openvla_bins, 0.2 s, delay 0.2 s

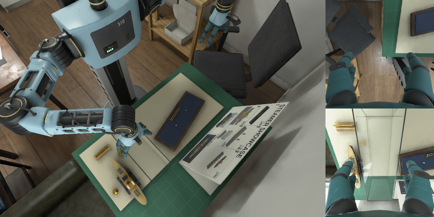R -111 129 709, 0 44 90, 72 -62 30, 112, tips 19 -66 131, 19 66 131, -19 66 131, -19 -66 131. L 242 -344 840, 0 44 90, -72 62 -30, 112, tips 19 66 131, 19 -66 131, -19 -66 131, -19 66 131. Base. Camera 1687, 0 -44 -90

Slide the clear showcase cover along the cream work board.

129 136 142 128 128 128 255 128 128 128 128 128 128 128 128 128 128 128 128 128 128 128 128 128 128 255 128 128 128 128 128 128 128 128 128 128 128 128 128 128 128
